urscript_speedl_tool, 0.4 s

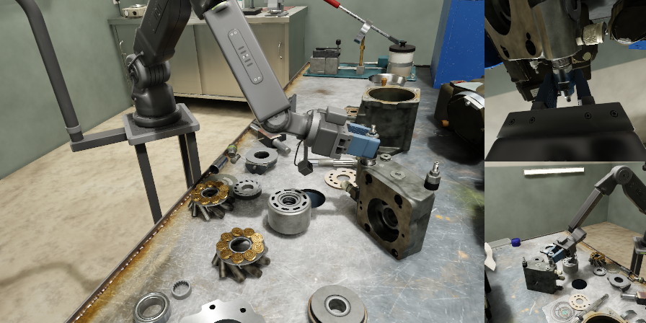R 217 309 578, 95 26 -15, 16 0 99, 31. Camera 490, -3 50 87, 100 7 0

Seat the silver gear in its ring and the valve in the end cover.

speedl(in_tool([0.009, 0.001, 0.000, 0.00, 0.00, 0.00]), a=5)
rq_move(254)
